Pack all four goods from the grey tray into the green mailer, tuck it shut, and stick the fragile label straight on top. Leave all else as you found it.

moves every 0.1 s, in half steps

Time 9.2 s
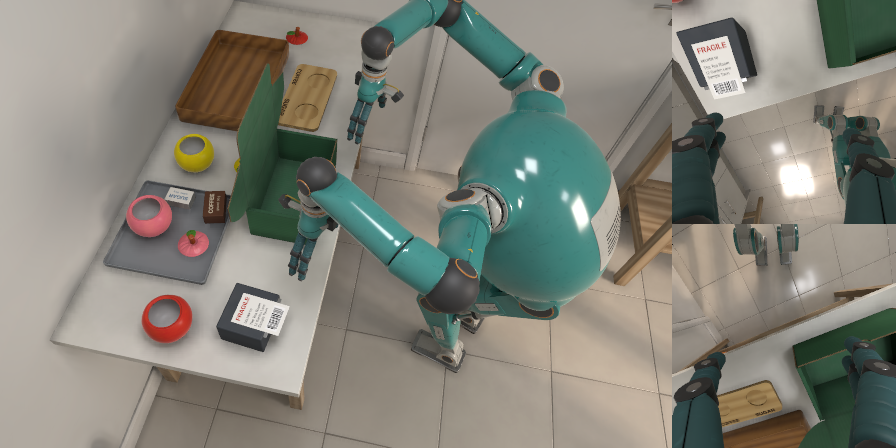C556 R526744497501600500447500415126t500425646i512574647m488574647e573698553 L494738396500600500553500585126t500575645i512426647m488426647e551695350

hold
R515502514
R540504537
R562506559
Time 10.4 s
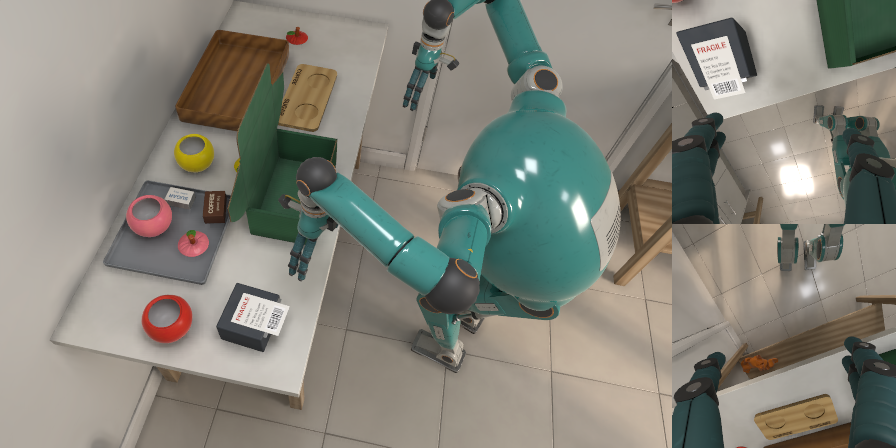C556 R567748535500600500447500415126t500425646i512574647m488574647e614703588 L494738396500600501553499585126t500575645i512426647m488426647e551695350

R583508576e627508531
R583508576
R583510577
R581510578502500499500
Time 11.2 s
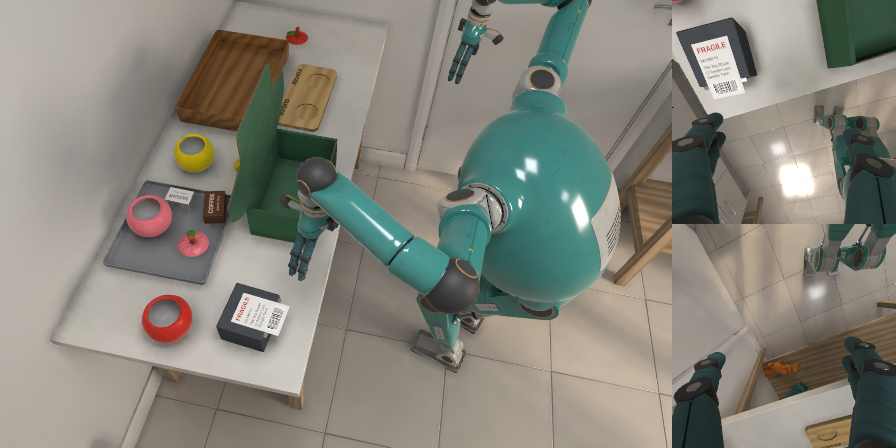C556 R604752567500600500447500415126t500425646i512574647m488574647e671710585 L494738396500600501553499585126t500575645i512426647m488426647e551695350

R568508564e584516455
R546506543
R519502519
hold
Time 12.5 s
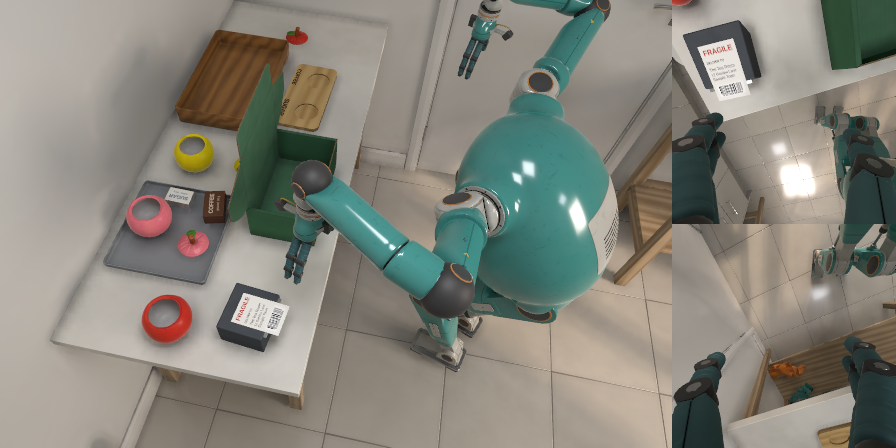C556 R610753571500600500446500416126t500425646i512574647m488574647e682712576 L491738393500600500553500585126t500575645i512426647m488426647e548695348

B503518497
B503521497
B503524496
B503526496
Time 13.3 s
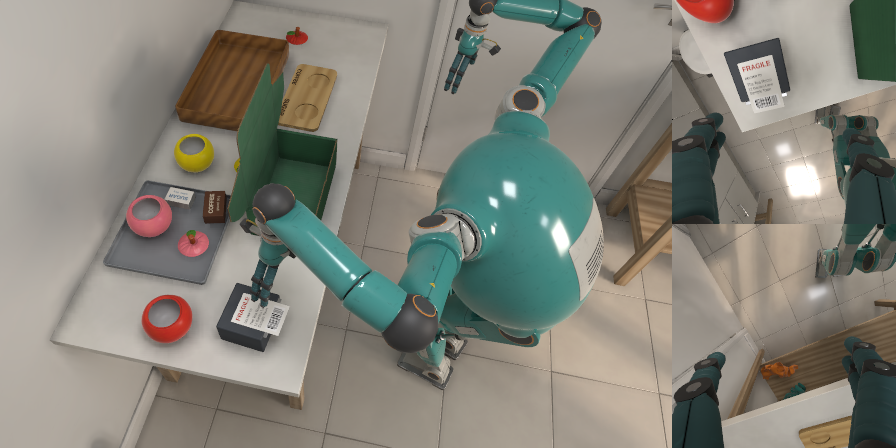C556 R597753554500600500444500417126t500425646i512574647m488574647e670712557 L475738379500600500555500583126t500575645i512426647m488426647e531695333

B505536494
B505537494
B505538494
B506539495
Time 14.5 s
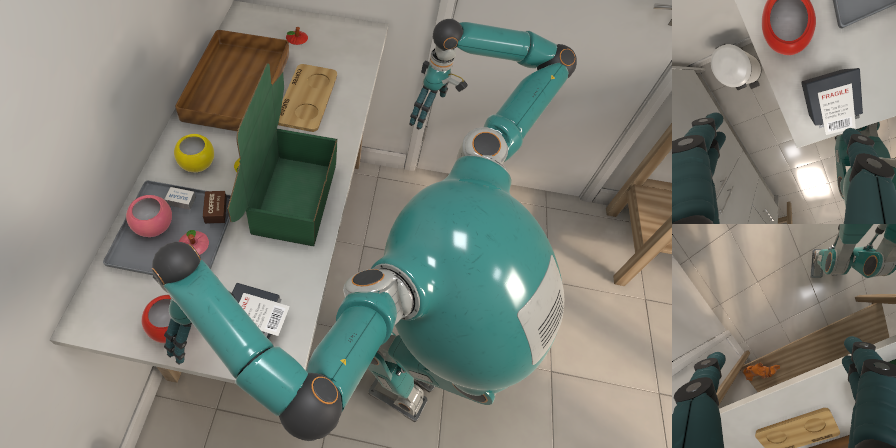C556 R570753518500600500440500420126t500425646i512574647m488574647e643712518 L438739349500600500559500580126t500575645i512426647m488426647e493695301

B505533495
B505531495
B504529495
B504526496
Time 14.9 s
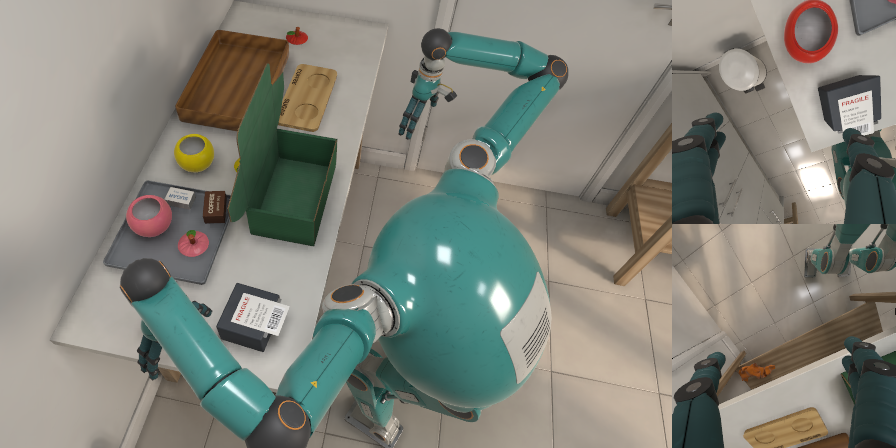C556 R562753509500600500439500421126t500425646i512574647m488574647e635712507 L428739342500600500561500580126t500575645i512426647m488426647e482695292

B503524497
B503521497
B503518497
B502515498
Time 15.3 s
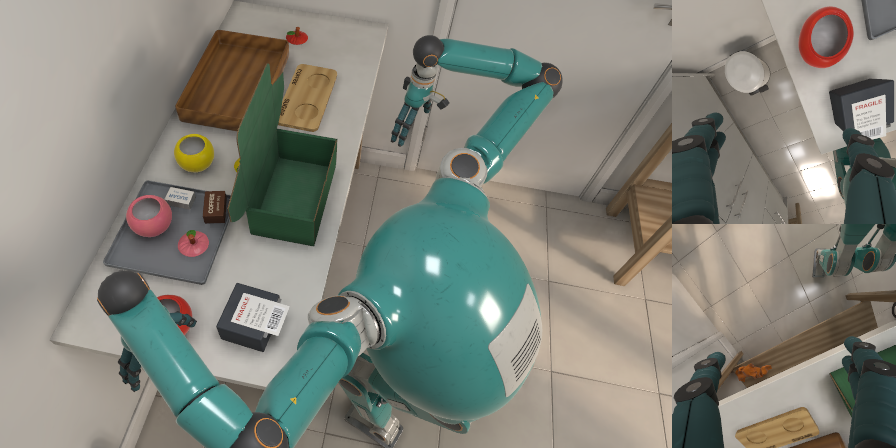C556 R557753502500600500438500421126t500425646i512574647m488574647e629712500 L421739337500600501561500579126t500575645i512426647m488426647e474695286

B501512498
B501509499
B501505499
hold
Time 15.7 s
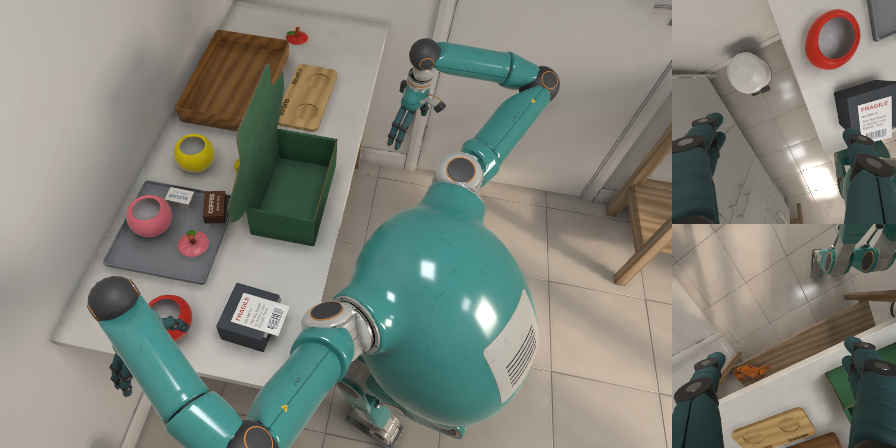C556 R555753500501600500438500421126t500425646i512574647m488574647e627712496 L419739335500600501562499579126t500575645i512426647m488426647e471695284

hold
hold
hold
hold
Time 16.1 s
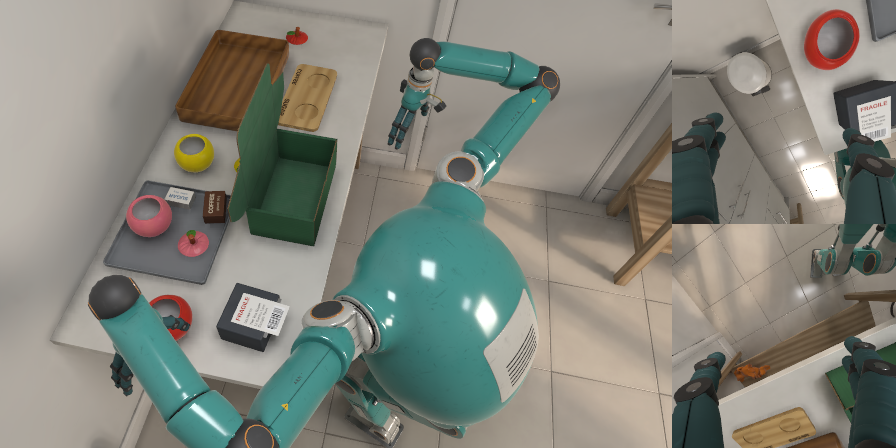C556 R555753500500600500438500421126t500425646i512574647m488574647e627712496 L419738335500600500562500579126t500575645i512426647m488426647e471695284

hold
hold
L500516532509508501500t500492500i500509500m500509500
L499534566518518502500t500488500i500512500m500512500
L496544588522522503500t500489500i500511500m500511500
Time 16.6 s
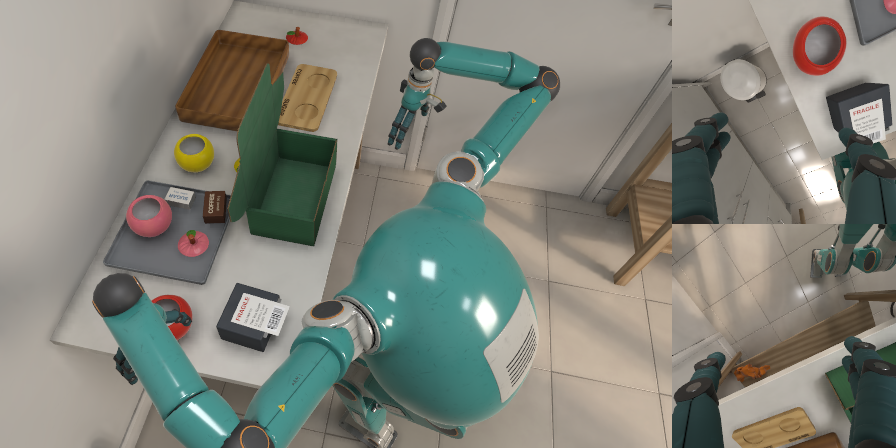C556 R555753500500600500438500422126t500425646i512574647m488574647e627712496 L419742342499600507566495575117t500568646i512434647m488434647e468697284

L496546594523522505500t500491499i500511499m500511499
L493544599520520504500t500493500i500511500m500511500
L491540604516516503500t500494500i500511500m500511500
L488536608512512504500t500494500i500512500m500512500
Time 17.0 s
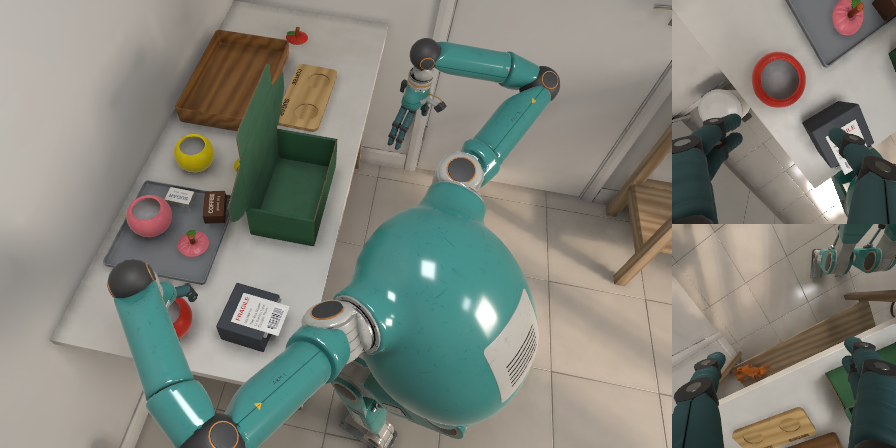C556 R555753500500600500438500422126t500425646i512574647m488574647e627712496 L418751364499598520577488563094t500558646i512447647m488447647e456703289

L486530608509508503500t500493500i500512500m500512500
L485526606505506503500t500493500i500512500m500512500
L485526606t500492500i500512500m500512500
L487522610499502503500t500491500i500512500m500512500e418568600
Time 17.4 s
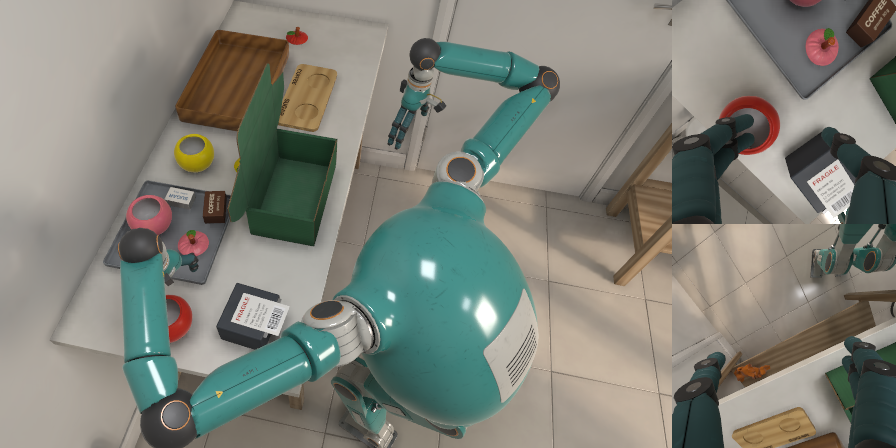C556 R555753500500600500438500422126t500425646i512574647m488574647e627712496 L414758387498597524580487559072t500550646i512461647m488461647e436718303

L487520612497500505500t500491500i500512500m500512500
L491518611494500506500t500491500i500512500m500512500
L493516612491498505500t500490500i500505500m500505500
L494514614491496505500t500488500i500505500m500505500
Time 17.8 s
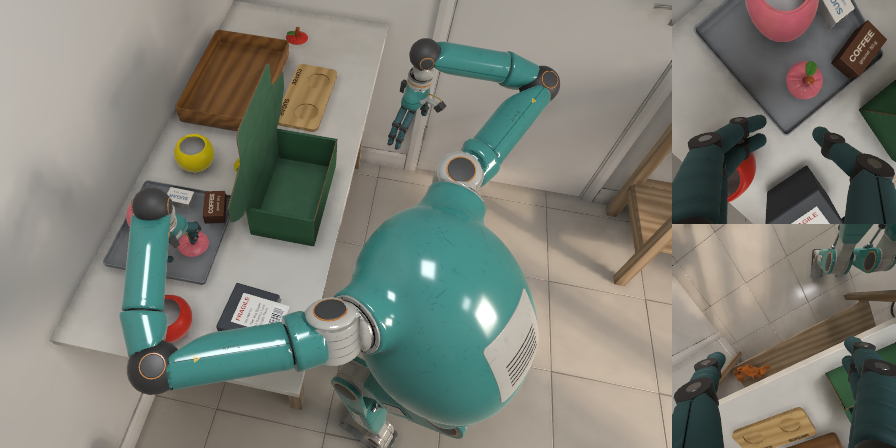C556 R555753500501600500438500421126t500425646i512574647m488574647e627712496 L412761410496598519580492559048t500539646i512474647m488474647e423729329

L495512611490496508500t500488500
L497510592490496508500t500497499i500503499m500503499
L500506568493498504500t500488496i500511497m500511497
L500504536497498503500t500497500i500502500m500502500
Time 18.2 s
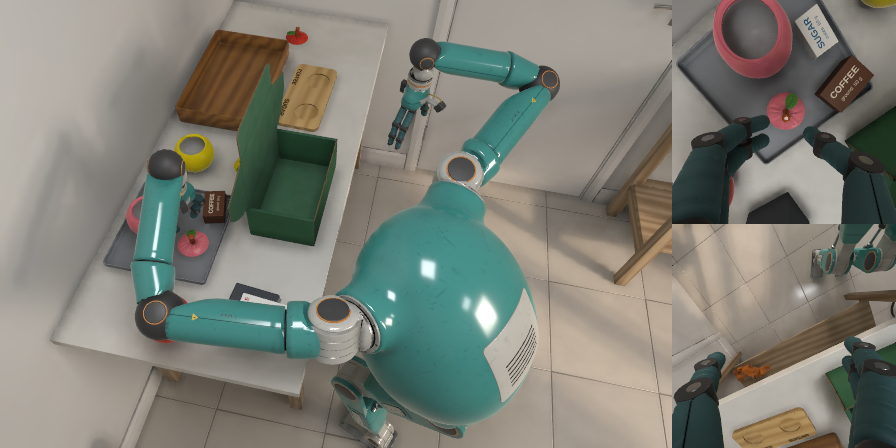C556 R555753500501600500438500421126t500425646i512574647m488574647e627712496 L411764430492599512579499562034t500529645i512478646m488478646e421731353

L500500513t500488497i500507498m500507498
Lt500501502i500495502m500495502
Lt500501501i500495501m500495501
L499504498
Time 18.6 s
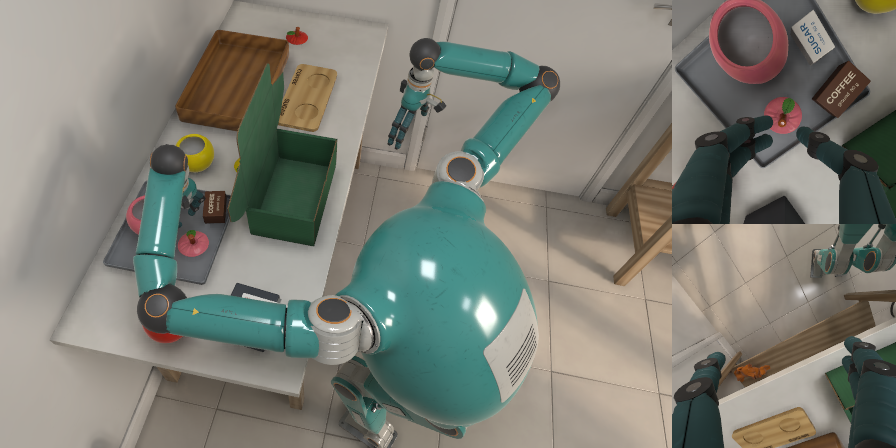C556 R555753500500600500438500421126t500425646i512574647m488574647e627712496 L411764432491599512578500562028t500523645i512479646m488479646e422730355

L499522498
L501544497i500499500m500499500
L501560497
L501566497500502500500
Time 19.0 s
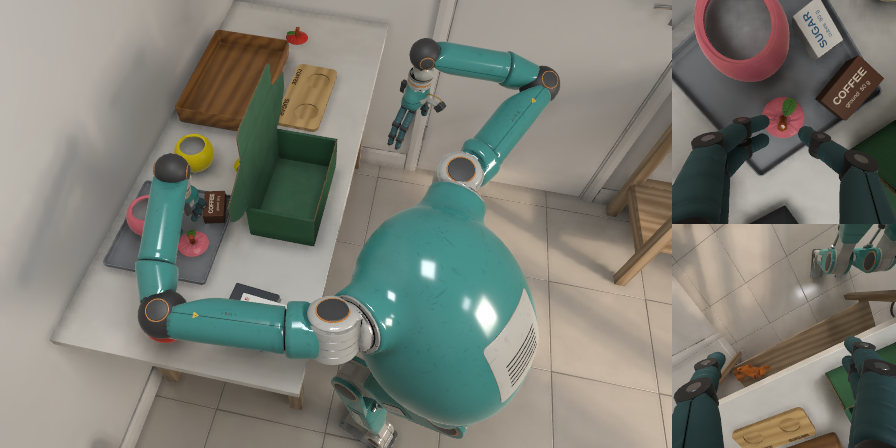C556 R555753500500600500438500422126t500425646i512574647m488574647e627712496 L411772432491599512578500562031t500525645i512476647m488476647e421734353

L501560497
L502550499
L500534500502500499500
L500522500
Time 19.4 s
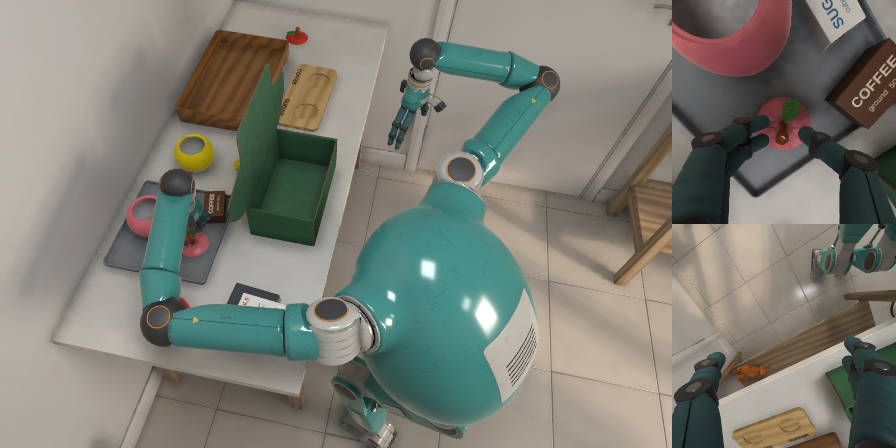C556 R555753500500600500438500422126t500425646i512574647m488574647e627712496 L411783431491599512579500562031t500525645i512476647m488476647e421739352

L500510500
hold
L500500500
hold
Lt500496500i500504500m500504500
Li500505500m500505500
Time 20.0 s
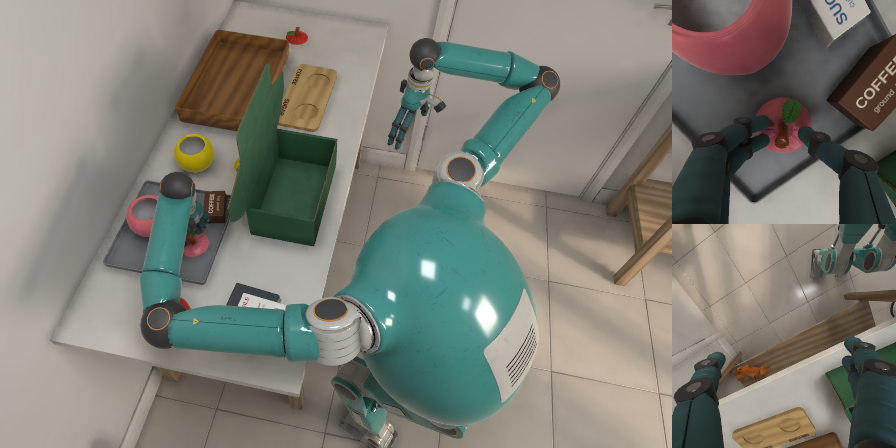C556 R555753500500600500438500422126t500425646i512574647m488574647e627712496 L411784431491599512579500562028t500523645i512478647m488478647e421740351

Lt500496500
Lt500496500i500505500m500505500
Lt500496500i500505500m500505500
Lt500496500i500505500m500505500
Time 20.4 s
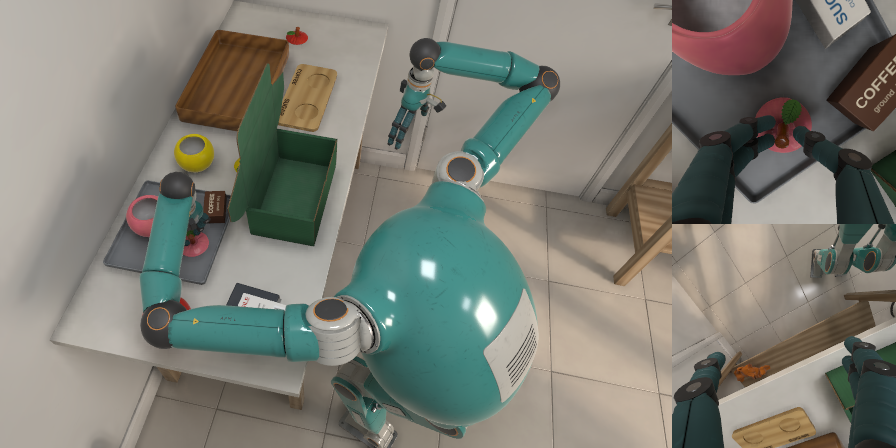C556 R555753500500600500438500421126t500425646i512574647m488574647e627712496 L411784431491599512579500562018t500518645i512483647m488483647e421740351

Lt500496500i500505500m500505500
Lt500496500i500505500m500505500
Lt500496500i500505500m500505500
Lt500496500i500505500m500501500
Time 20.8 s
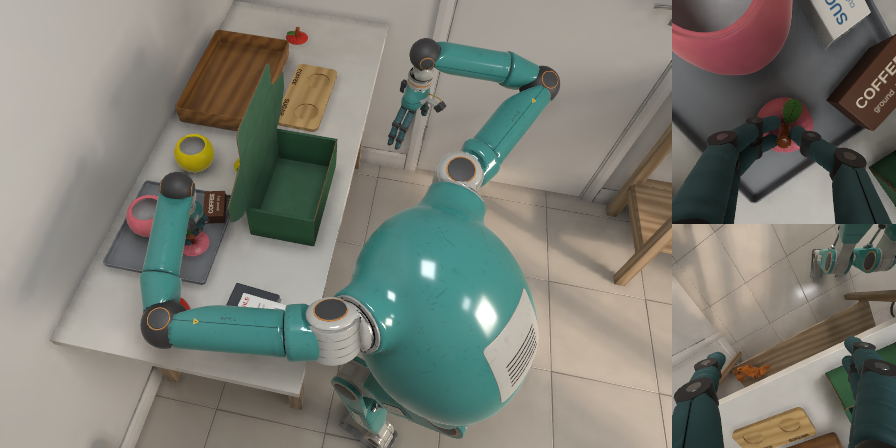C556 R555753500500600500438500421126t500425646i512574647m488574647e627712496 L411784431491599512579500562009t500515646i512489647m488487647e421740351

Lt500501500i500505500
Li500505500
Lt500499500i500503500m500502499
Lt500494498i500502498m500505498
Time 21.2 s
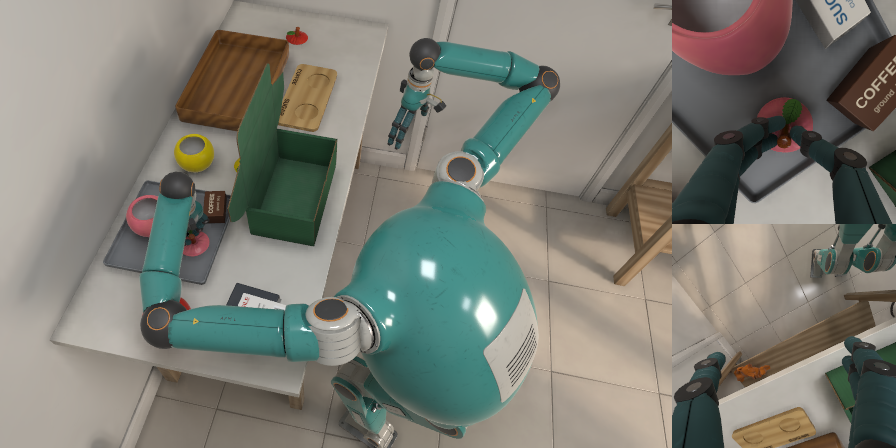C556 R555753500500600500438500421126t500425646i512574647m488574647e627712496 L411784431491599512579500562008t500515646i512494647m488487647e421740351

Lt500490496i500504497m500508497
Lt500488495i500506496m500510496
L500496500t500490496i500504498
L500472500m500511496
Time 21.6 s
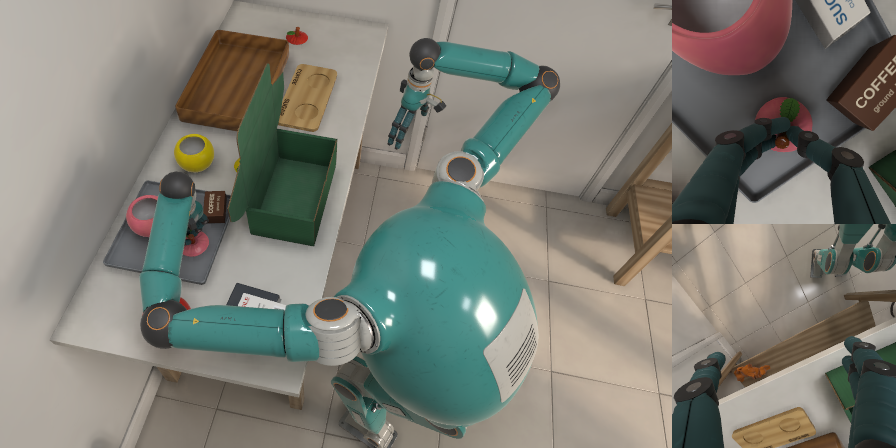C556 R555753500500600500438500422126t500425646i512574647m488574647e627712496 L411783431491599512579500562002t500511644i512499643m488486647e421740351

L500444500t500492497
L504418492498502501500
L508402480496506499500
L515400463491512499500e502434487
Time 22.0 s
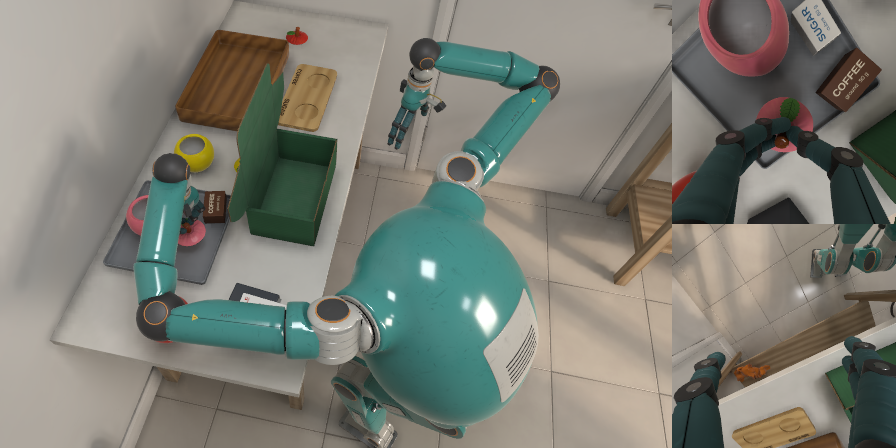C556 R555753500500600500438500422126t500425646i512574647m488574647e627712496 L413765428491599511581501559001t500511645i512499643m488486647e421732352

Re502502499 L524414446489516498500e505422465
L534436425488522496500e509432444
L543456414486524496500e511448433
L555462418488526496500e514456440
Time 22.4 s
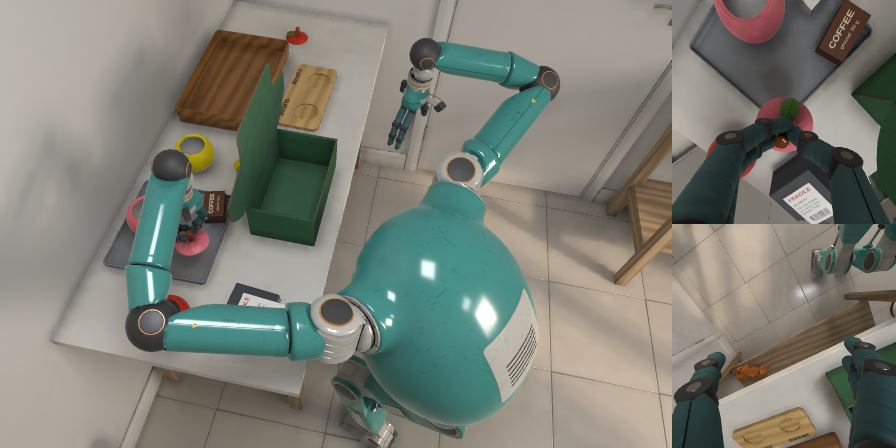C556 R555753500500600500438500422126t500425646i512574647m488574647e627712496 L421752412494600503589504545001t500511645i512499643m488486647e423718342

L569458430490526495500e513466451
L581454452494524494500e513466470
L590448472498520494500e514458487
L594446491501518497500e511460507
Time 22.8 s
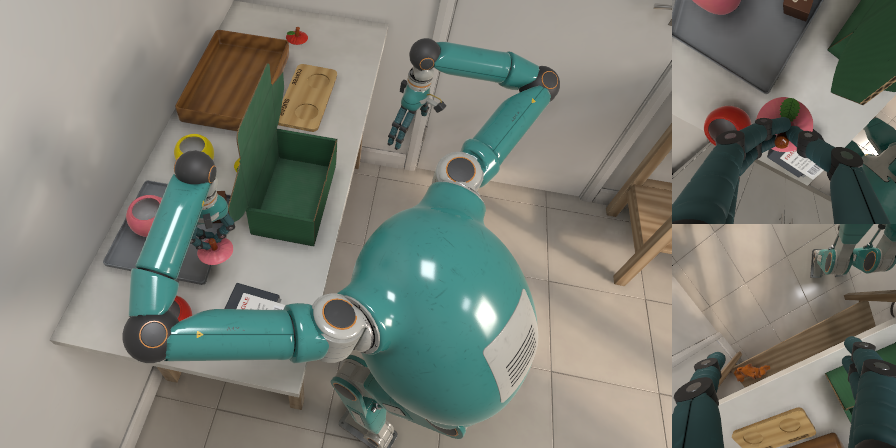C556 R555753500501600500438500421126t500425646i512574647m488574647e627712496 L438742402497600501596502529001t500511645i512499643m488486647e426710334

L596448508504514499500e506466525
L593460532506506498500e503470554
L587476553506498498500e504472575
L579492572504488501500e507472589
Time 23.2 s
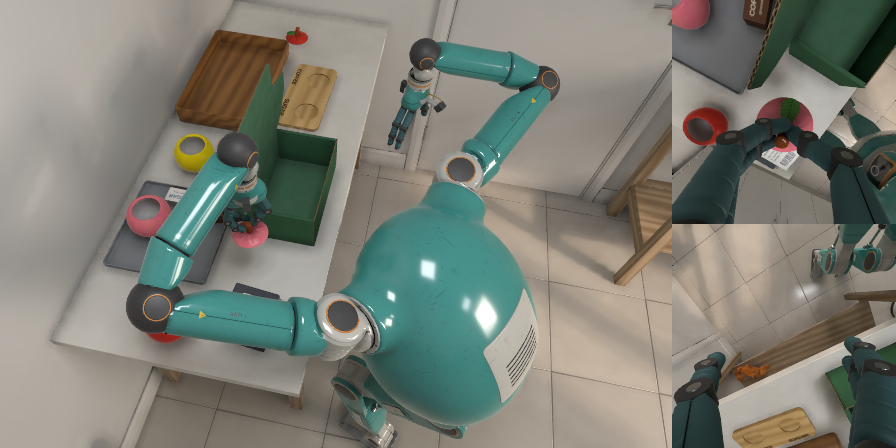C556 R555753500501600500438500422126t500425646i512574647m488574647e627712496 L458735411497600505596501527001t500511645i512499643m488486647e427703344

L570508582504480501500
L562518589507476502500
L554524592507474502500
L548528592504474501500
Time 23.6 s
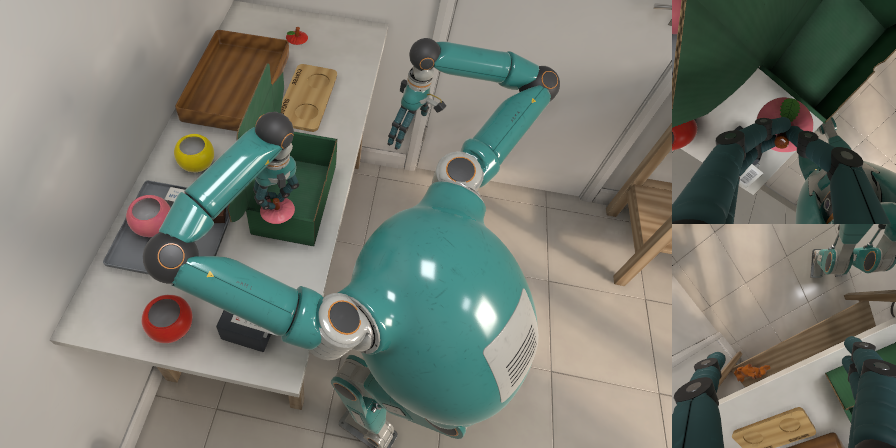C556 R555753500501600500438500422126t500425646i512574647m488574647e627712496 L471739430494600507590502544001t500511645i512499643m488486647e431700365

L545532595504472501500
L540536594507470502500t500493497m500513495e538496587
L538538595507468502500
L534538590507470502500
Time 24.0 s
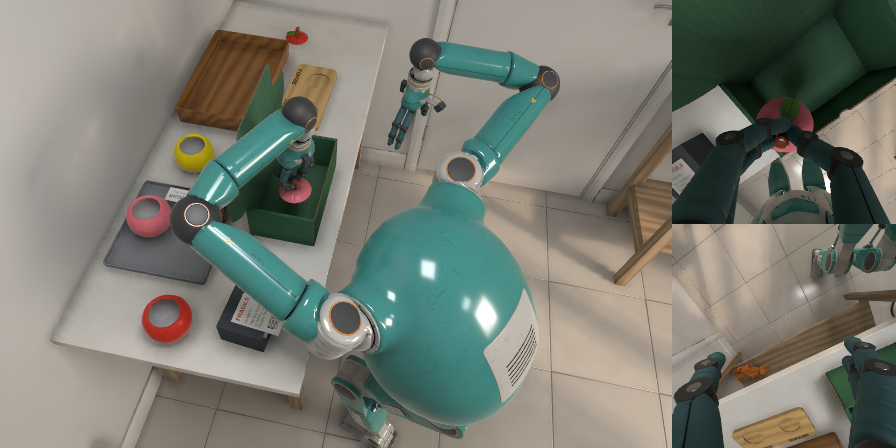C556 R555753500500600500438500422126t500425646i512574647m488574647e627712496 L479747450491599509577501563001t500511645i512499643m488486647e439699385

L528536581505474503500
L519528563505480503500
L515518544504486501500
L507508521504492499500
